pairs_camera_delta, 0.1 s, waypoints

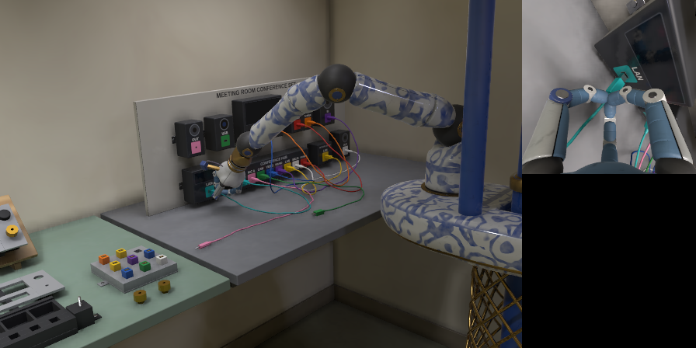R -135 62 1633, -40 58 71, 44 -56 71, 1, tips 0 -9 133, 5 3 130, -8 6 133. Base. Camera 526, -5 -96 -26

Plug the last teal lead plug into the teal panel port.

position x=+0 y=+2 z=+3 rotation rx=+0.0 ry=-0.1 rz=+0.1 grip=-1 thumb thumb_x=+0 thumb_y=+10 thumb_z=-7 index index_x=-9 index_y=-5 index_z=-7 middle middle_x=+13 middle_y=-9 middle_z=-11 | base forward=+0 left=+0 turn_left=+0.0
